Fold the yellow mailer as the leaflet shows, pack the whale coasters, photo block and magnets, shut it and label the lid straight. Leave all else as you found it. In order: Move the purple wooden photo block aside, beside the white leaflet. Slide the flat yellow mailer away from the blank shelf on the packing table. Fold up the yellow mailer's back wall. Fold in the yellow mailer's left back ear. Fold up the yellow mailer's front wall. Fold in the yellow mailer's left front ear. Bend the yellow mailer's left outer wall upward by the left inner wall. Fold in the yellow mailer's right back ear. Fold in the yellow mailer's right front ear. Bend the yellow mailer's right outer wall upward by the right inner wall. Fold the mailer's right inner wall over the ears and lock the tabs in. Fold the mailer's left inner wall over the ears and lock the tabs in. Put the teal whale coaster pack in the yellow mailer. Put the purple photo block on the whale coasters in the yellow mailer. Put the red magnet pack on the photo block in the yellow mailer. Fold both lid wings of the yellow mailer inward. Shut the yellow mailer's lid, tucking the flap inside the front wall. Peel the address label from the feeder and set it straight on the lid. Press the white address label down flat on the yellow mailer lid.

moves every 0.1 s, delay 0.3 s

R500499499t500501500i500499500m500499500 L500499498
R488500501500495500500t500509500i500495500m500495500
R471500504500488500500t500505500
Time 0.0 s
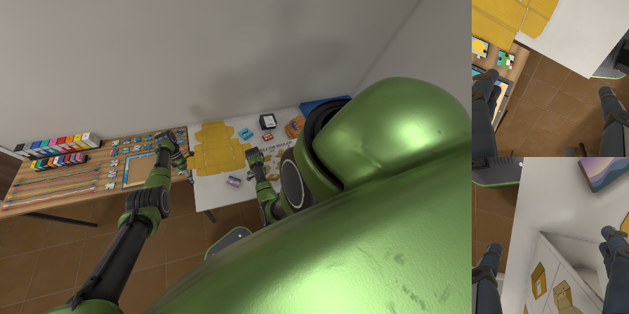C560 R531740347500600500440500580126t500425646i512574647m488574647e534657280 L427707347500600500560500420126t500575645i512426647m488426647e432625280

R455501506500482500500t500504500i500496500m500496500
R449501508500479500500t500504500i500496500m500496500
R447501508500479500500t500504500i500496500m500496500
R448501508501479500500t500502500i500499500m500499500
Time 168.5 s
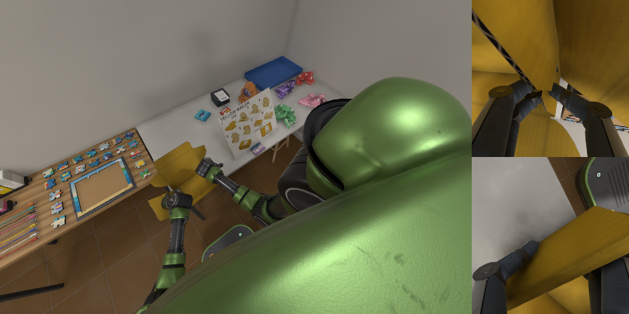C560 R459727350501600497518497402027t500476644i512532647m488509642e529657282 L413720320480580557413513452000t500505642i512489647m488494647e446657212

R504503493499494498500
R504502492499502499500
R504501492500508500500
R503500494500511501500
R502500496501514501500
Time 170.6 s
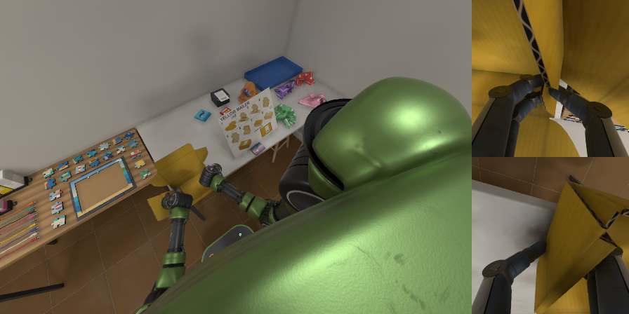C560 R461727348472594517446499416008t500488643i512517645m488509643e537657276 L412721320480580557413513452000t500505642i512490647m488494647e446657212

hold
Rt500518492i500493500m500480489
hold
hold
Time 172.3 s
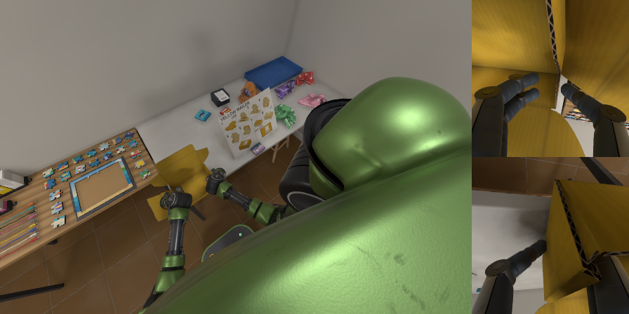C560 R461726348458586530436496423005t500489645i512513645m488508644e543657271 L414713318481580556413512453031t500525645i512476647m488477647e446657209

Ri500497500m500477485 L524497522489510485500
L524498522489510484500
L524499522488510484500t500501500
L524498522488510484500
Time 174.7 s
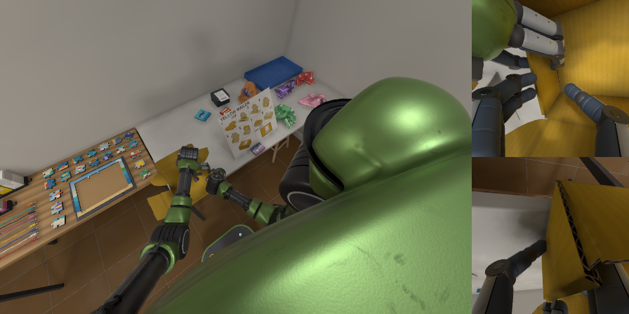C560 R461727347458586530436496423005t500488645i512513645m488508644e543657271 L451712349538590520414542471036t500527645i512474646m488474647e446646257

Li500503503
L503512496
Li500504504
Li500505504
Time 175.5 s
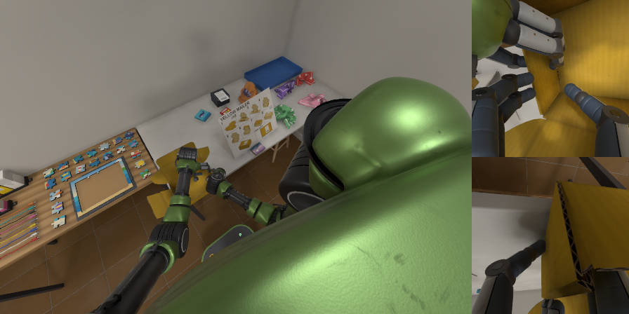C560 R461727348458586530436496423005t500487645i512513645m488507643e543657272 L451713350540589521415544471038t500527645i512470645m488474647e445645258

L500496493i500509502
L500496492i500507501
L501501494
L501507497i500499498
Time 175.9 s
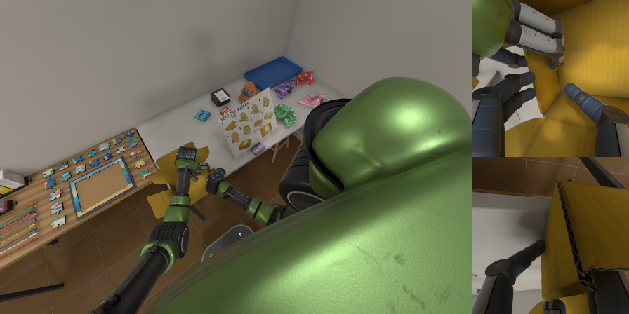C560 R461727348458586530436495423005t500488645i512513645m488507643e543657272 L451712349540590520415544471037t500527645i512473648m488474647e445645257

L502512499i500496498
L502513499i500495498
L502511498m500503500
L501509498i500495500m500505500
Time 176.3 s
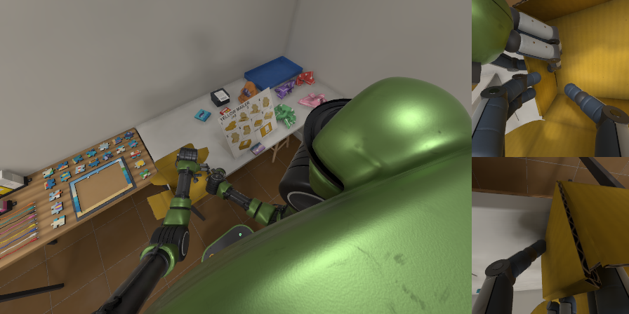C560 R461727347458586530436496423005t500488645i512513645m488507643e543657271 L451713347538590520414542471034t500527645i512479649m488473647e446646255

Li500494501m500507500
Li500493501
Li500493502m500509501
Li500492502m500510500
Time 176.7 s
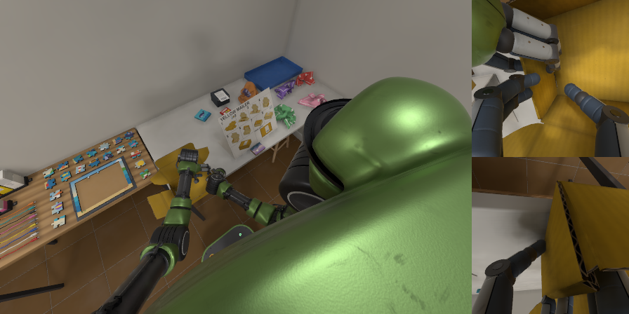C560 R461727348458586530436496423005t500488645i512513645m488507643e543657272 L451715348538590521414543471036t500527645i512478645m488469646e446646256

Li500491502m500512500
L501505498i500491502m500513500
L500497498m500514500
L499489497498499501500i500490503m500515500
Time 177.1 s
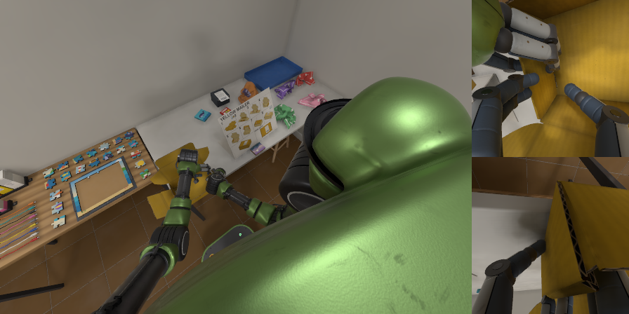C560 R461727348458586530436496423005t500488645i512513645m488507643e543657272 L451715348538590521415543471038t500527645i512477645m488468646e446646256

L500488497497493500500i500490502m500514499
L501491497496487499500i500492502m500512498
L502495497496483499500i500502500m500504499
L502499497496483499500i500506499m500494500
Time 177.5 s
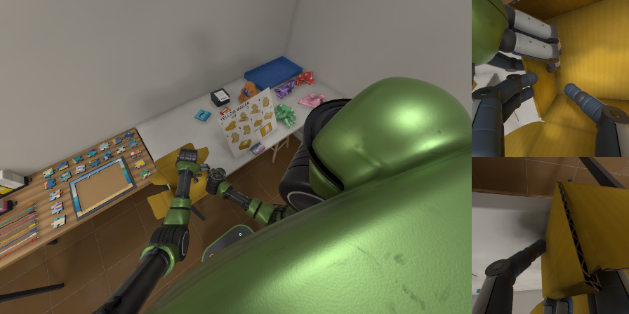C560 R461727348458586530436496423005t500488645i512513645m488507643e543657272 L451713348538590521415543471037t500527645i512474647m488472648e446646255

L502504498497489499500m500492500
L501507499i500504499m500493500
L500506499m500496500
hold
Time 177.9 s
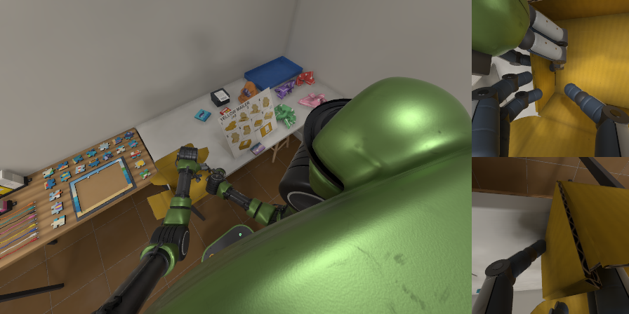C560 R461727347458586530436496423005t500488645i512513645m488507643e543657271 L451711347535591523422542454034t500527645i512470648m488482646e446646256

Lm500498501
L500501498500499500500i500502500m500498501
Li500502499
L500501499500500500500i500503499m500497501
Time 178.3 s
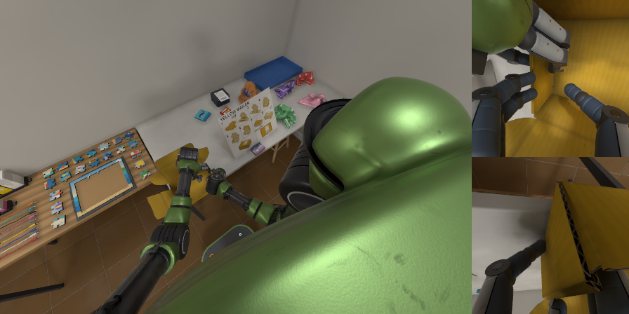C560 R461727347458586530436496423005t500488645i512513645m488507643e543657271 L451713347535591523424542450036t500527645i512472647m488475646e446646256

L500502499
L501505499
L501508499i500504499
L501512499m500497501
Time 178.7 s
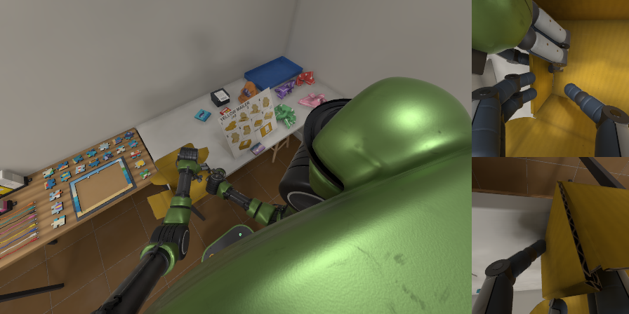C560 R461727347458586530436496423005t500488645i512513645m488507643e543657271 L451713347535591524425542450036t500527645i512472647m488475646e446646256

L501515499
Li500506500m500497502
L501514499
Li500509500m500499503
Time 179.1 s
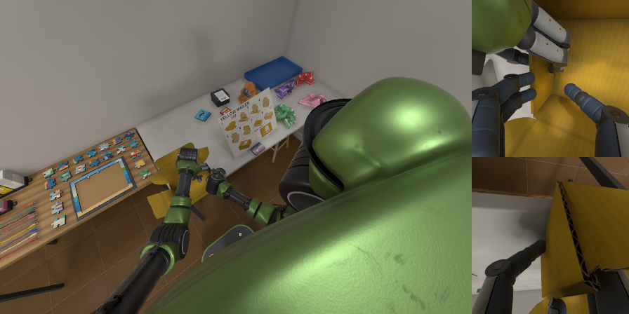C560 R461727348458586530436496423005t500488645i512513645m488507643e543657272 L451713347536590525425543450037t500527645i512471646m488474645e446646257

Li500510500
Li500511500m500500503
Li500513499
Li500514499m500501503
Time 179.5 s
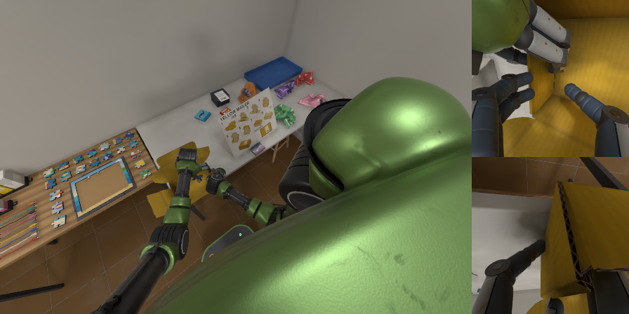C560 R461727348458586530436496424005t500487645i512513645m488506643e542657273 L451714348537589526425545451039t500527645i512469646m488472645e445646257

Li500515498m500502503
L500514498i500515498
L498515497i500516498
Rt500521489i500499501 L498516496i500516498
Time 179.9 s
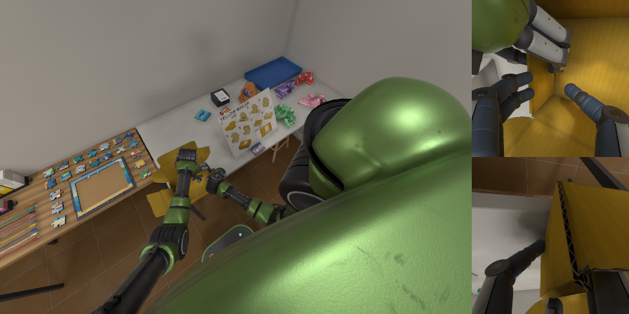C560 R461727348458586530436495424005t500487645i512513645m488506643e542657273 L451714348537589526425546451040t500527645i512469647m488472646e445646257

L498517497i500517497m500502503
L499519497i500518496
L499520497i500519496
Li500520496m500503502
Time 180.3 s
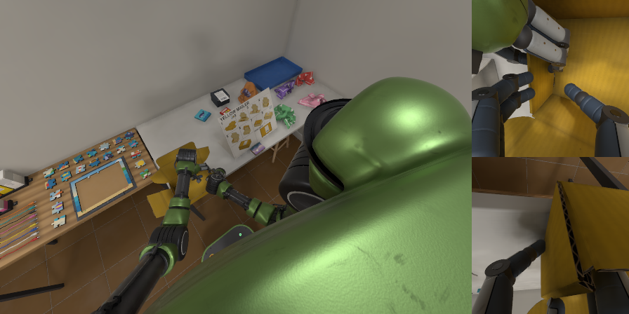C560 R461727349458586530436496424005t500487645i512513645m488506643e542657273 L451713348538589526425546452039t500527645i512469648m488472647e445646257

Li500521495m500504502
R500501500 Li500522495
Li500523494
Li500524494m500505502
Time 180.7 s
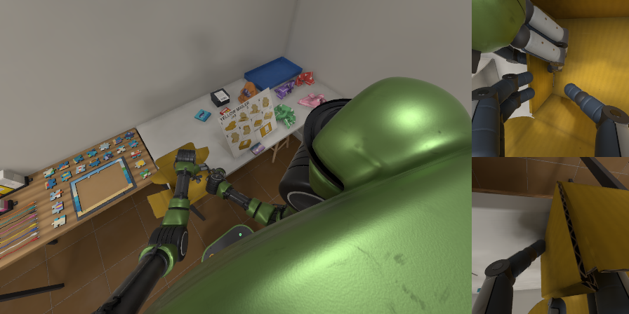C560 R460727349458586530436496423005t500487645i512512645m488506643e542657273 L450714348538588527426547452040t500527645i512469648m488472647e444647256

hold
Li500525493
L500518498t500502500i500524493m500503502
L501509497497500503500
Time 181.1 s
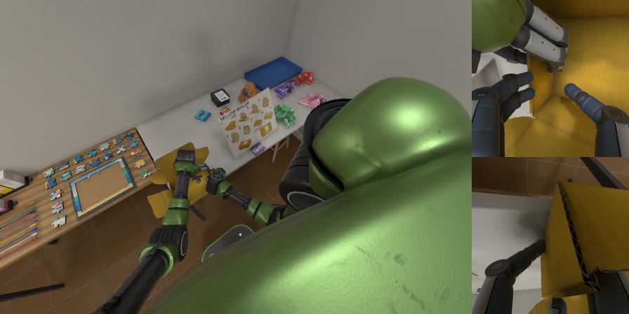C560 R460727349458586530436496423005t500487645i512513645m488506643e542657273 L450714348538588527426547452039t500527645i512470647m488473647e444647256

L499499495499500501500m500502502
L489491486i500524493m500501502
L476486475499500501500
L466481466500500503500i500493502m500498499
L463485460499500505500i500482505
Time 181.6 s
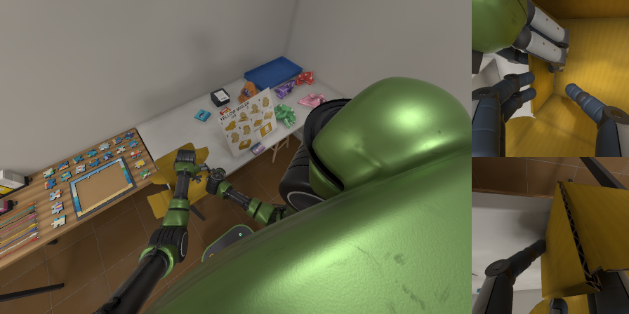C560 R461727348458586530436496423005t500488645i512513645m488507643e542657272 L451713347539588528426547452038t500529645i512472647m488475647e445647254

L463490457497499509500i500481505
L465495456496498511500
L466497455495497514500m500499499
L466498455495497515500
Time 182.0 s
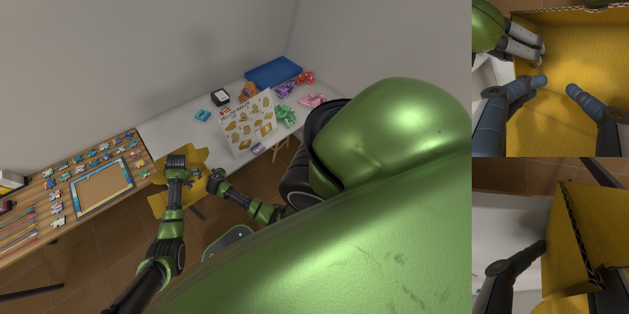C560 R461727347458586530436496423005t500488645i512513645m488507643e543657271 L441708336536589527425545452033t500529645i512484644m488474648e443652244

L466498455495497515500
L468499457495497514500
L478499470496498509500
L490500485498499505500
